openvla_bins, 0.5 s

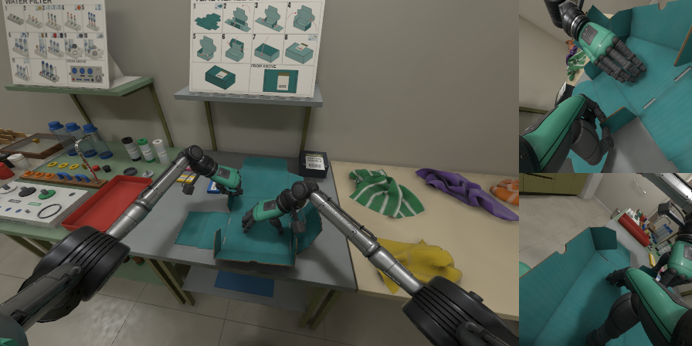R 11 193 624, -3 76 65, -99 -9 6, 96, tips 15 -12 122, 21 106 124, 5 104 126, -13 107 122, -28 103 103. L -102 80 710, 3 57 82, -99 -7 8, 0, tips 18 -37 106, 19 -51 109, 7 -45 62, -10 -42 56, -22 -42 51. Base. Head 4 38. Camera 560, 0 -77 -63

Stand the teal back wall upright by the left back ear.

128 128 128 128 128 128 231 128 128 128 128 128 128 128 130 128 128 128 128 128 128 128 126 141 99 173 131 125 0 128 128 128 128 128 128 128 128 128 128 128 128 128 128 128 128 128 128 128 128
